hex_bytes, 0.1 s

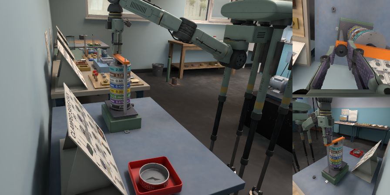R -149 159 1053, 0 100 0, 53 0 -85, 26. Base. Camera 525, 2 37 93, 100 -5 0

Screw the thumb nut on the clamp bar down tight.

8067FD801800804AA7CD8800800800
